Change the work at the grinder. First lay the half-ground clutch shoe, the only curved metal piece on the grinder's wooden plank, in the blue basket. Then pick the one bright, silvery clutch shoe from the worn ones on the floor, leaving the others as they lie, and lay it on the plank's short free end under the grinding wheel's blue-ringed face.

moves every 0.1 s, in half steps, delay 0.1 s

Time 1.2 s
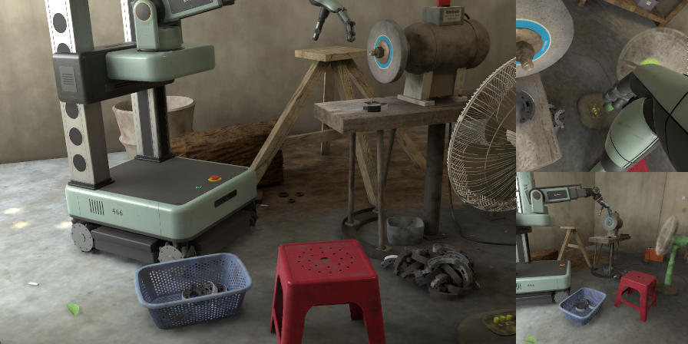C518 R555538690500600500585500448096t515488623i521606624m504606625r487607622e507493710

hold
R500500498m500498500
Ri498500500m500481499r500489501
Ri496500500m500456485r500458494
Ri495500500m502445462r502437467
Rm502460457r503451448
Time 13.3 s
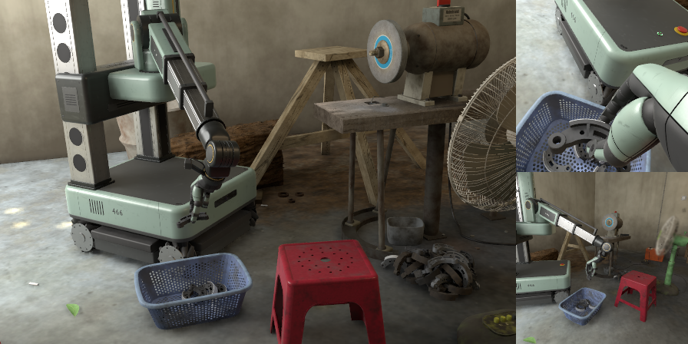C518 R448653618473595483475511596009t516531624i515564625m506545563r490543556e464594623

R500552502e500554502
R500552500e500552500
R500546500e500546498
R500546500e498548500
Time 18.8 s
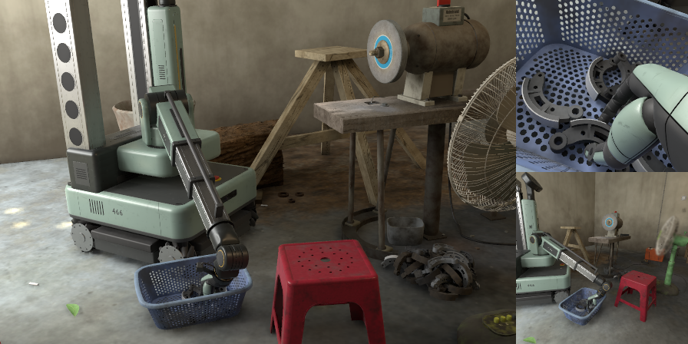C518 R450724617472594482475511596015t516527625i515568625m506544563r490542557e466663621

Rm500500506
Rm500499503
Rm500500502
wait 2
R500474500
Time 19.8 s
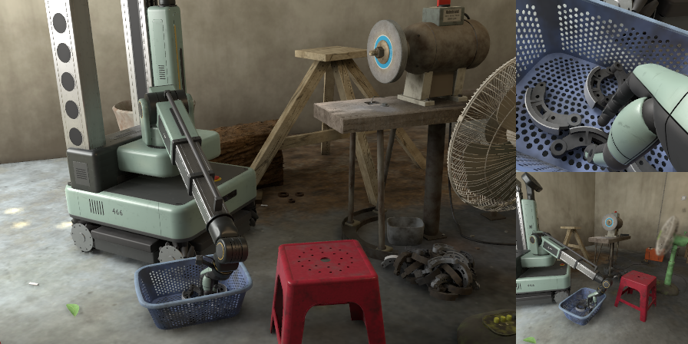C518 R450714617472594481475512596015t516526625i515568625m506543570r490541562e466652622

R535386520484518500500m500500502r500499503
R554408530476524501500m500500502
R564434535470530501500m500500502r500500502
R573458538468532502500m500500502
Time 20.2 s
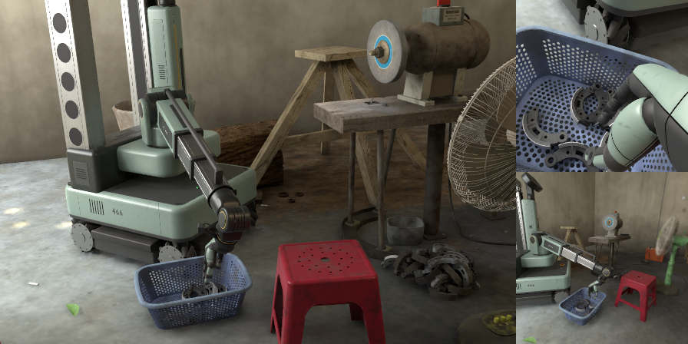C518 R456695621469592475486522597019t515523625i515571626m506543572r490540565e471635630

R575474540468534502500m500500502
R587484542470534501500
R600488545472534501500
R612490549478532499500
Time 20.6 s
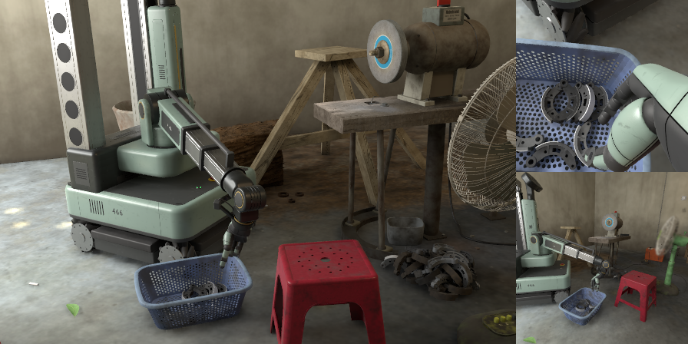C518 R470690627462585464505540591019t515523625i515571626m506543574r490540566e481630642

R621490552485526496500
R625492552495518493500
R627494550501512490500
R626496546508506485500
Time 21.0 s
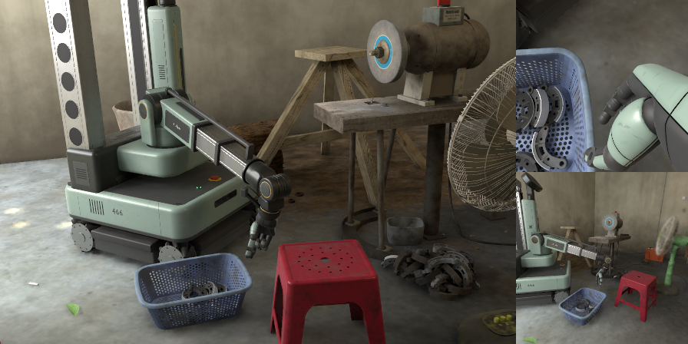C518 R489689635458583463518548586019t515523625i515571626m506543574r490540566e493629648

R626498546512502482500
R624498544516500480500
R624500544518498478500
R626502544518498478500
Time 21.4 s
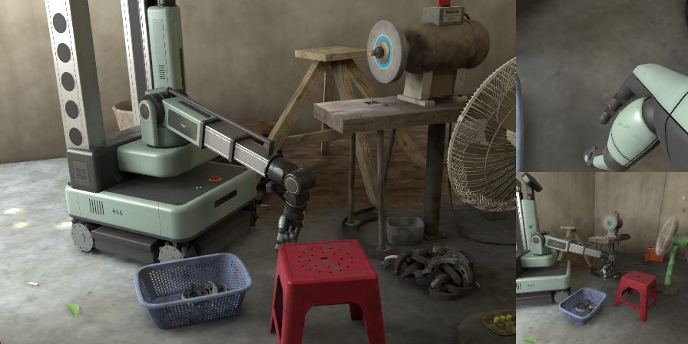C518 R514688645466589470525540588019t515523625i515571626m506543574r490541566e512628652

R626502546518498478500
R626504546515498476500
R624506546515498476500
R624508544515498476500
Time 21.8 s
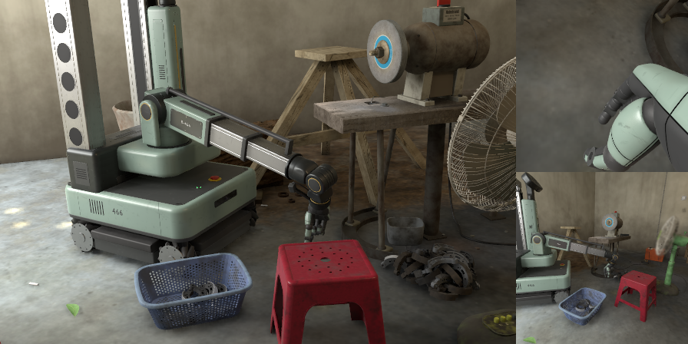C518 R537689654478595478529528592019t515523625i515571626m506543574r490541566e527629655

R624508544515500476500
R626510546515500476500
R624510546513500476500
R624512546513500476500
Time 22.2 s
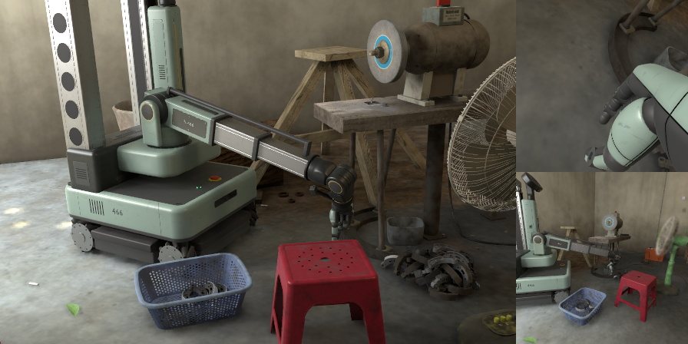C518 R560691663491599487532515594019t515523625i515571626m506543574r490541566e541632657

R622514544513502476500
R619520540512502480500
R613526533510502483500
R603534522507502487500
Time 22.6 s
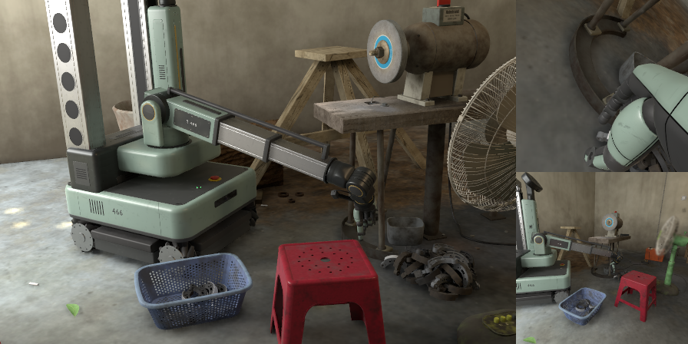C518 R581694671503600494534505594019t515523625i515571626m506543574r490541566e555637660

R592540513
R575540507
R559534503502500498500
R534522502
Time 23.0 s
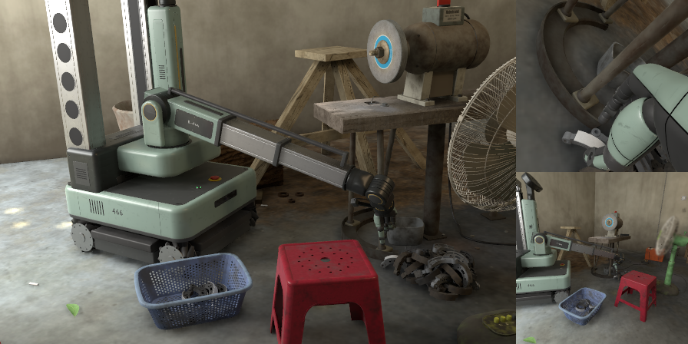C518 R597700674507600496535501594019t515523625i515571626m506543574r490541566e568644661

hold
R504502500500500498500
hold
hold
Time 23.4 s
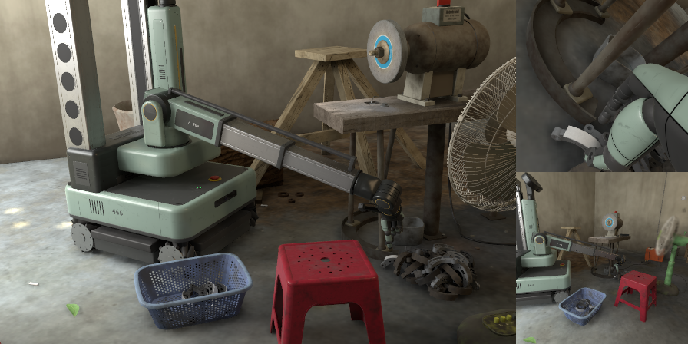C518 R601703674508600497535500594019t515523625i515571626m506543574r490541566e569645661

R503512506
R505526511
R508544517
R510552517
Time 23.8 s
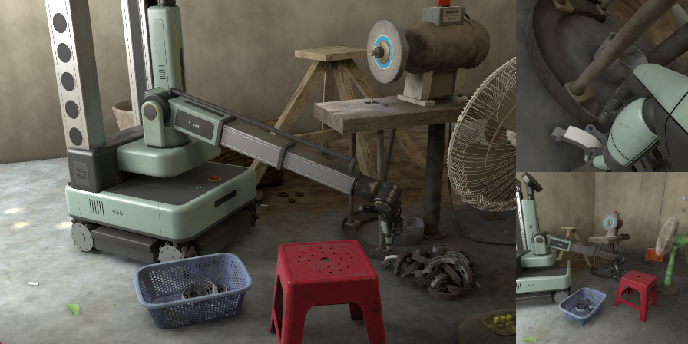C518 R601706676508600497535500594019t515523625i515571626m506543574r490541566e570647661

R508556513
R507554509
R504546504
R504538502
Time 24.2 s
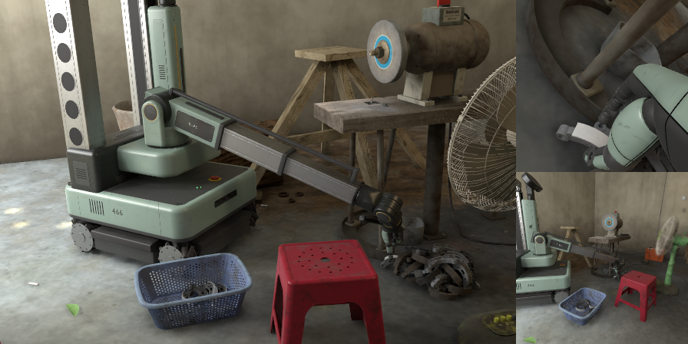C518 R603716678508600497535500594019t515523625i515571626m506543574r490541566e572657664

R502524500
hold
hold
R500498500t500502500i500498500
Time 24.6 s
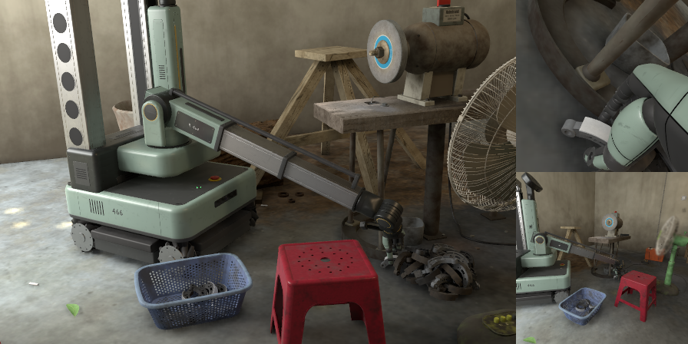C518 R603720678508600497535500594019t515523625i515571626m506543574r490541566e572660663

Rt500506500i500494500
hold
Rt500505500i500494500
Rt500505500i500494500
Rt500504500i501494500
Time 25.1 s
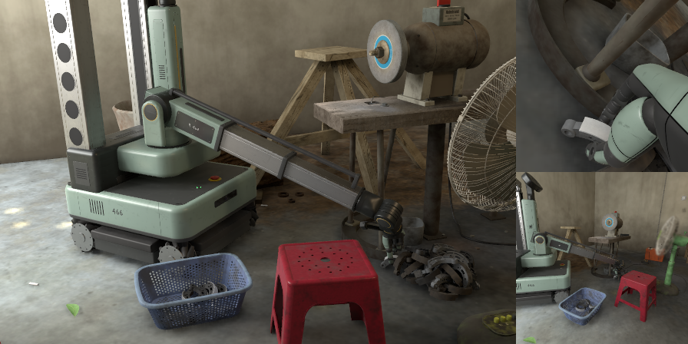C518 R603720678508600497535500594008t515530625i515564626m506543574r490541566e572660663

Rt500505500i501494500
Rt500506498i501493498
Rt502520493i503480492m500500497r500500498
Rt504532485i506469484r500500497
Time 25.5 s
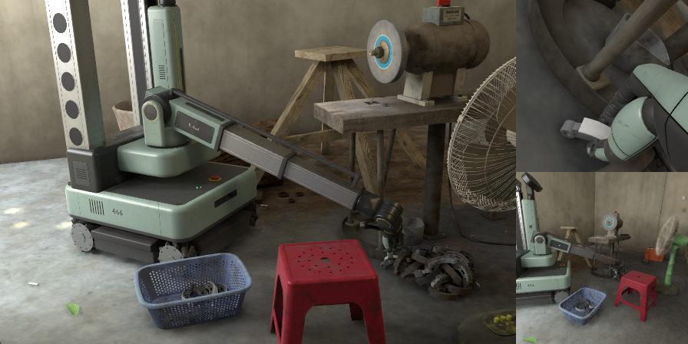C518 R603720678508600497535500594005t515532625i516561626m506543574r490541566e572660663

Rt504535483i507467482m500500497r500500497
Rt504535483i507467482m500500497r500500497
Rm500500497r500500497
Rt504533484i507466482m500500497
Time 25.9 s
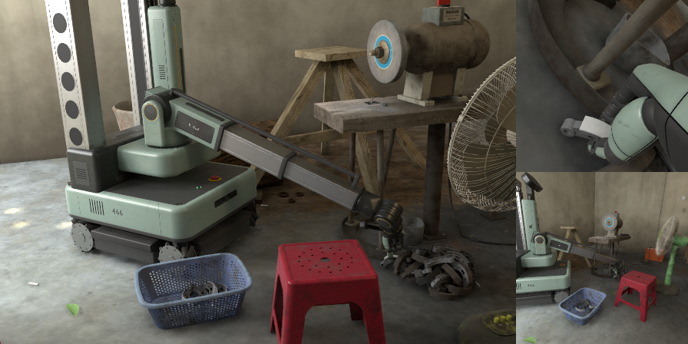C518 R603720678508600497535500594002t515534624i516559625m507544569r490541561e572660663

Rm500500497r500501497
hold
Rm500500497r500501497
hold
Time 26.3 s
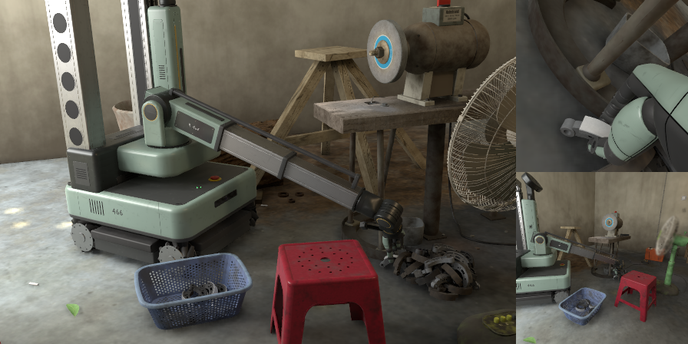C518 R603720678508600497535500594002t516534624i516559625m507544566r490542558e572660663

Rm500500497r500501498
hold
hold
Rm500501499
hold
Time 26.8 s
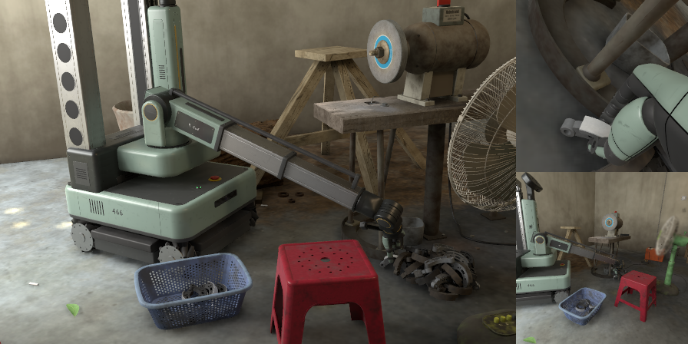C518 R603720678508600497535500594003t516534624i516559625m507544563r490543556e572660663

hold
hold
R486492504
R471486507
R452470506
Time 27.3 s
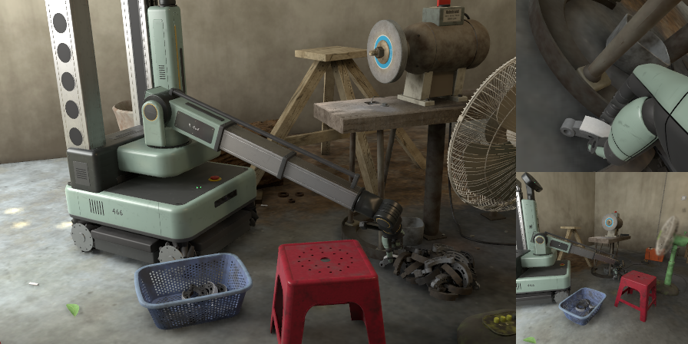C518 R601719678508600497535500594003t516534624i516559625m507545563r490543556e570660664

R442456503
R437434495t504532484r500501500
R438416489502502500500
R446398482506504497500
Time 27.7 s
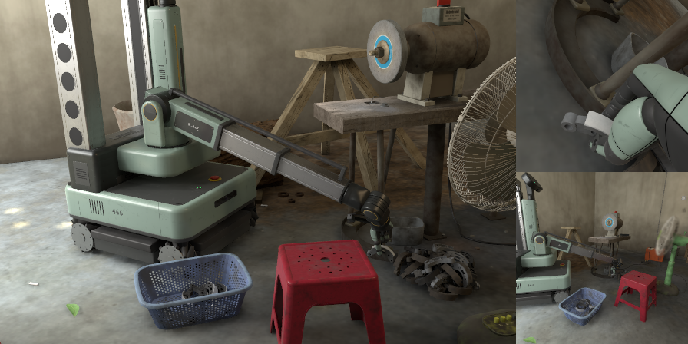C518 R590709678508600497535500594000t515537623i516556624m507545563r490543556e559650664

R456386481512506497500
R465376476513510494500
R471370475517512494500
R473368475517512492500
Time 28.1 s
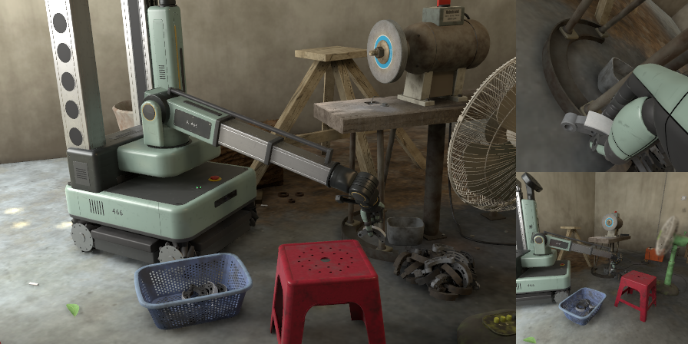C518 R584688674512599504540492591000t515537623i516556624m507545563r490544556e550634659

R475366475519512492500
R477366475517512492500
R479366472517514492500
R481366474517514490500
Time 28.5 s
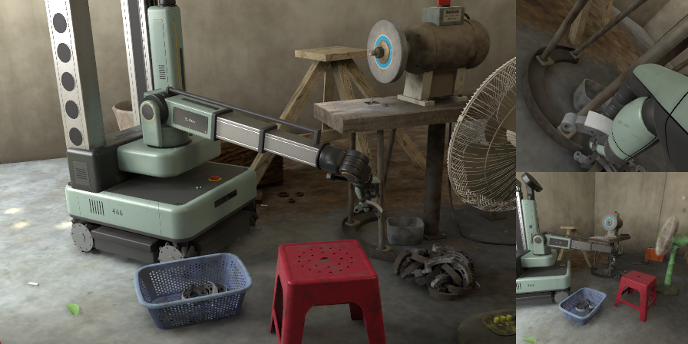C518 R580664670517598513546480586000t515537623i516556624m507545563r490544556e541617653

R483366474519512490500
R485366476519512488500
R489366475519512488500
R491366475517512488500
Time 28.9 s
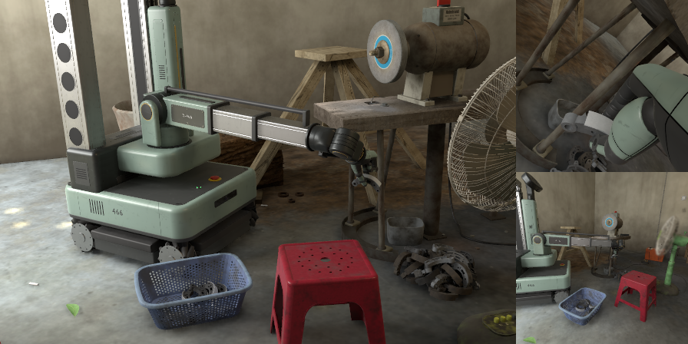C518 R577640666525594522551467580000t515537623i516556624m507545563r490544556e534601647

R495366474517512488500
R499366476517512488500
R501366478516512486500
R504366481518512486500
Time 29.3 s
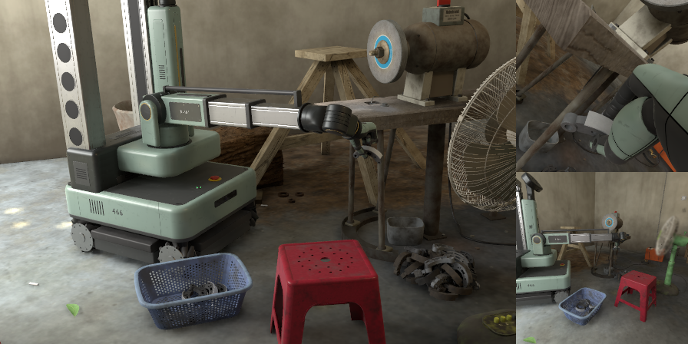C518 R577616662534589529554456572000t515537623i516556624m507545563r490544556e530585642

R503366490518514484500t505531484
R499368506520514484500
R493374529522516481500
R487392560524516479500
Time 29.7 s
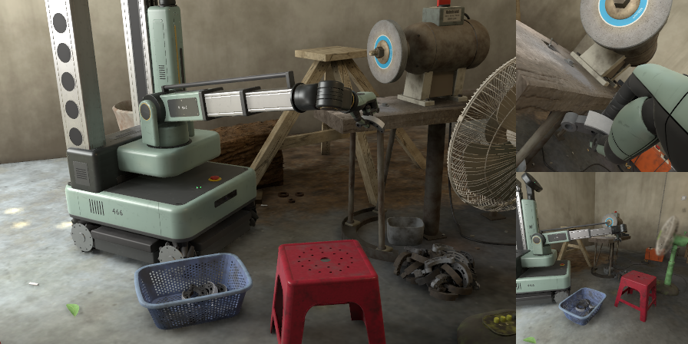C518 R577593663545582536555443561000t516537623i516556624m507545563r490544556e524571642

R480414589524516477500
R475444612522514477500
R472466624520512480500
R471484630518510480500
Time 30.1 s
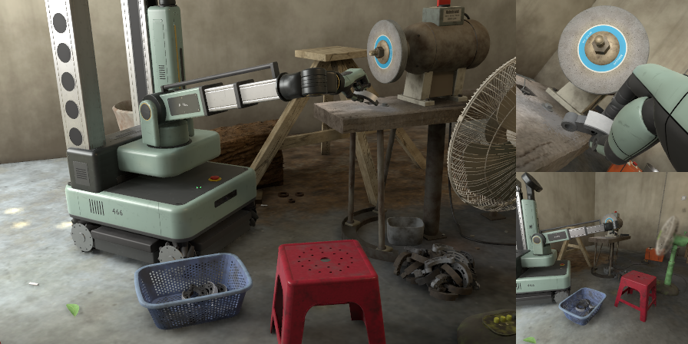C518 R574580681558570542551429548000t516537623i516556624m507545563r490544556e514569660

R471494630516510482500
R476506622514510484500
R486520608513508486500
R503542578
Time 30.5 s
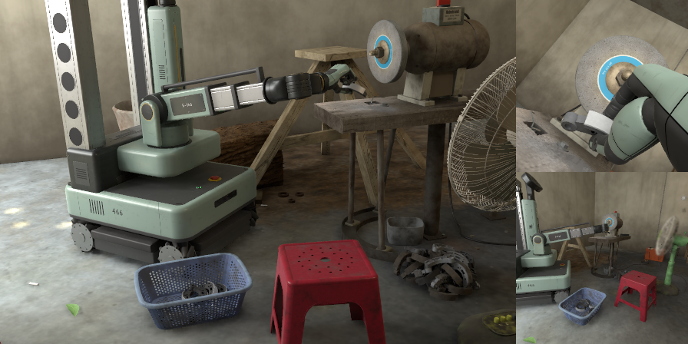C518 R570580703567560544546420538000t516537623i516556624m507545563r490544556e505577682

R516558550504502496500
R517560526
R511550511
R504530504
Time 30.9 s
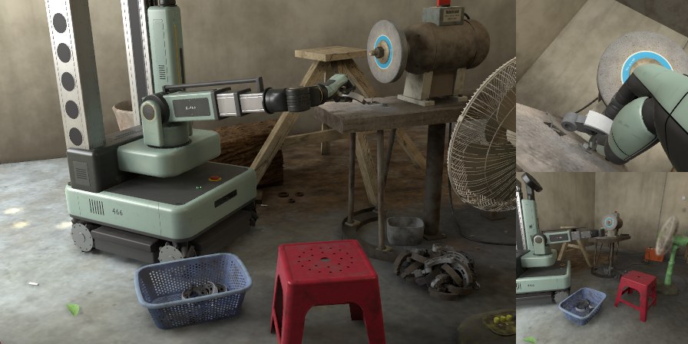C518 R572590710569557544545418536000t516537623i516556624m507545563r490544556e506586688

R500512500500500500500
hold
hold
hold
hold
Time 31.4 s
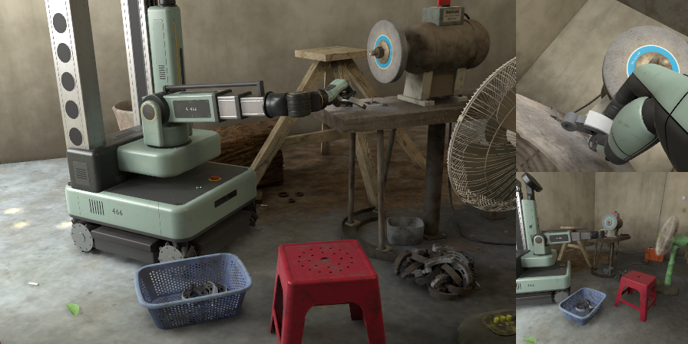C518 R572592710569557544545418536000t516537623i516556624m507545563r490544556e506588688

Rt506531484
hold
R500500498
hold
hold
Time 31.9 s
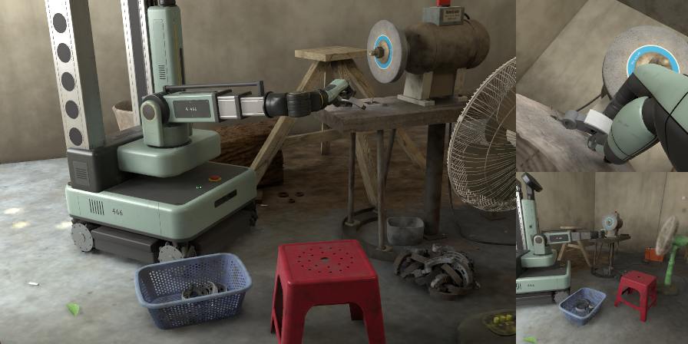C518 R572592710569557544545418536000t517537623i516556624m507545563r490544556e506588688

hold
R500496500t503524490i505476489
Rt501508497i502491497
Rt500499500i500501500
hold
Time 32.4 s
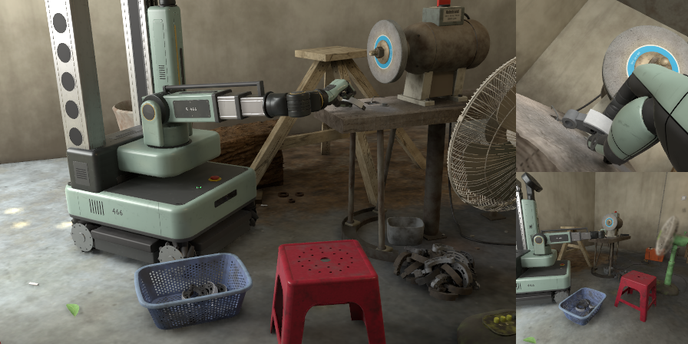C518 R572592710569557544545418536000t517536623i516556625m507545563r490544556e506588688

hold
R500498498t500501500i500501500
Rt500499499i499503500
Rt499494499i499508500m500499503r500499503
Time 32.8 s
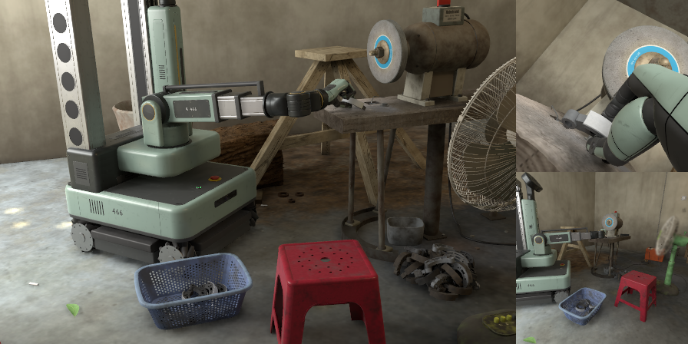C518 R572592710569557544545418536003t517533624i516558625m507545563r490544556e506588688

Rt498493500m500500504r500498506
Rt498494500m500497506r500497507
R500498500i500502501m499499507r500498506
Rt499499501m499500504r500499504
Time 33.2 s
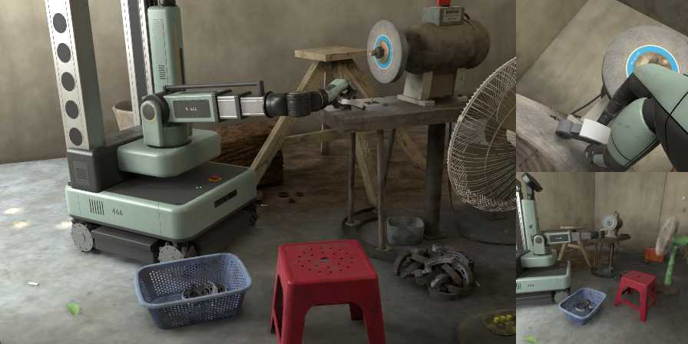C518 R572592710569557544545418536014t516525624i515565625m507543567r490541562e506588688

Rt499500501i500501500m500501504
R500498498
R493490493t499501500r500500501
R486480487t498501500m500501502
